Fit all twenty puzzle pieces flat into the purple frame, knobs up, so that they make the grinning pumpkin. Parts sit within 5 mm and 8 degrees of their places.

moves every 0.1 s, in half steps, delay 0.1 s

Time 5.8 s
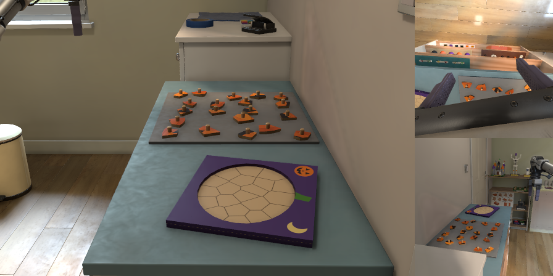C523 R414545544500600500474500596110e362516611

hold
B503498500
B512494500
B523489500
B535483500
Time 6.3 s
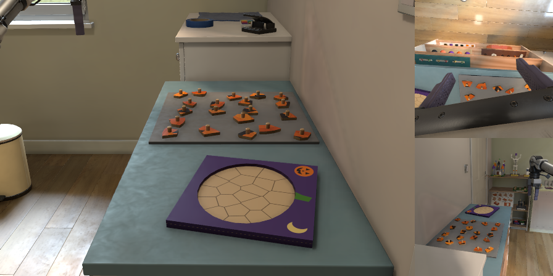C523 R417545543500600500474501596110e364516611

B544479500
B552475500
B556473499
B558472499
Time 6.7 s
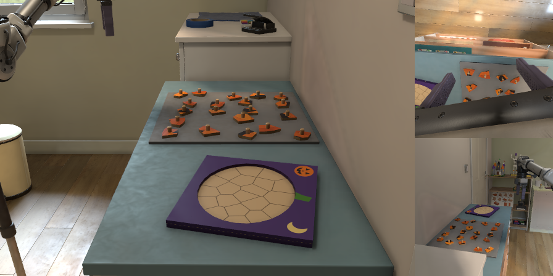C523 R439545539500600500474501596110e383516607

B558472500
B555473500
B549476500
B541480500
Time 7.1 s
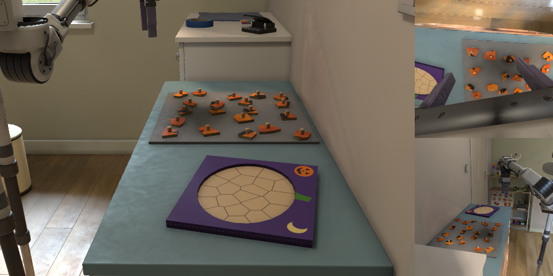C523 R465545534500600500474500596110e410516602

B531485500
B520490500
B509496500
hold
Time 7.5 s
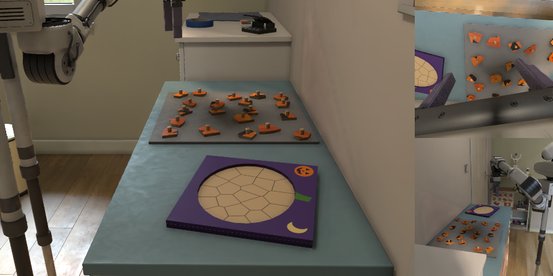C523 R479545531500600500474500596110e426516599

hold
hold
hold
hold
hold
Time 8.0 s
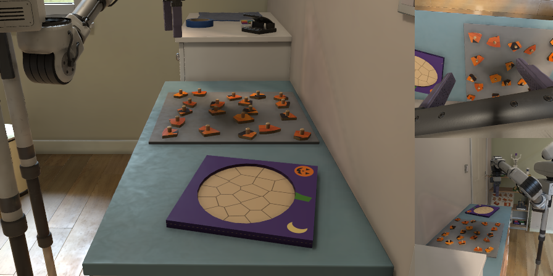C523 R478545531500600500474500596110e426516599

R503508516500502500460
R503518532500506500460
R506528552500508500460
R509536564500510500460
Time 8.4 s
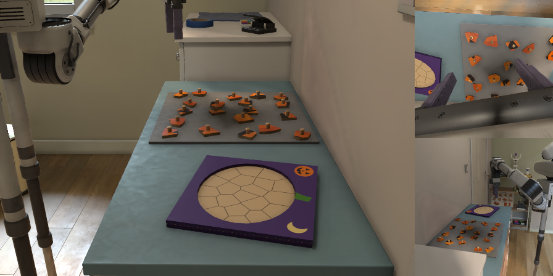C523 R479547536500600499476501597099e425519601

R511544576500512500460e467550533
R512552586500514500460e447532528
R510556588500516500462e441528524
R510560586500514500500e441520518
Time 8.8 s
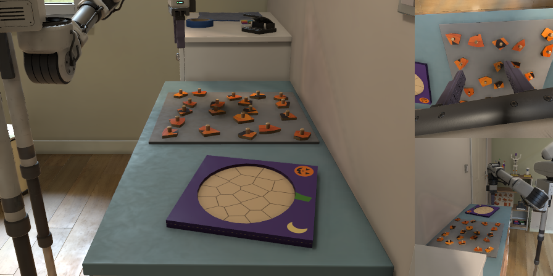C523 R481557553500600499485501599064e418528607

R511564584502514500500e451526516
R511566582502514500500e461542520
R509572574500514500500e465536515
R509578570500514500500e462522510
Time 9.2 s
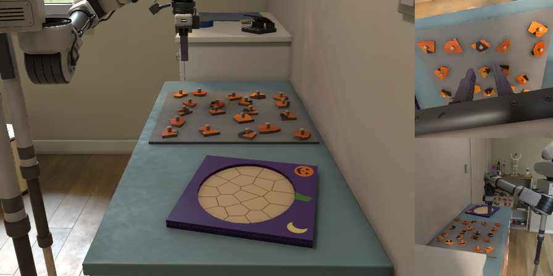C523 R483572570500600499496501600032e408535611

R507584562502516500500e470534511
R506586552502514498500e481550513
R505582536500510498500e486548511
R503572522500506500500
